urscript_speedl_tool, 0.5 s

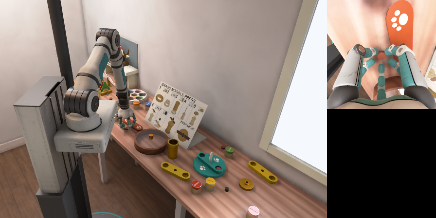R -208 975 1367, 5 100 4, 92 -3 -39, 37, tips 0 -26 147, 25 -8 147, 16 22 147, -16 22 147, -25 -8 147. Base. Camera 1004, 2 52 85, 100 -4 0

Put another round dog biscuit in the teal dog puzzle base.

speedl(in_tool([0.001, 0.002, 0.021, 0.00, 0.00, 0.00]), a=5)
rq_move(195)
set_thumb([0.000, 0.002, 0.000])
set_index([-0.002, 0.001, 0.000])
set_middle([0.000, 0.000, 0.000])
set_ring([0.000, 0.000, 0.000])
set_little([0.002, 0.001, 0.000])
set_base([0.000, 0.000, 0.000])
